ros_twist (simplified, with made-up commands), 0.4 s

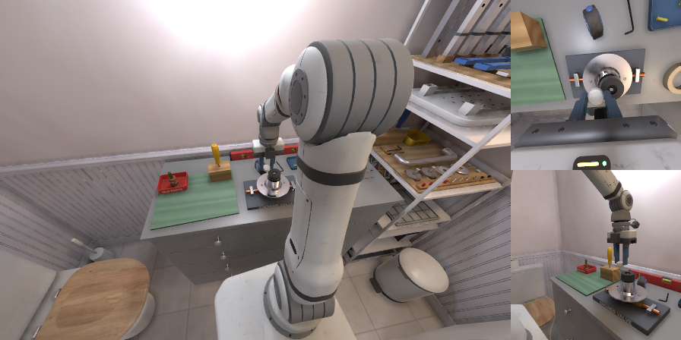R 479 -59 179, 0 0 -100, -11 -99 0, 31. Base. Camera 2 127 664, 68 -20 -70, -28 -96 0

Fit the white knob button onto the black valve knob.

twist: {linear: {x: -0.017, y: -0.068, z: -0.015}, angular: {x: 0.00, y: 0.01, z: -0.01}}
gripper: {position: 0.000}
cmd_vel: {linear: {x: 0.000, y: 0.000}, angular: {z: 0.000}}
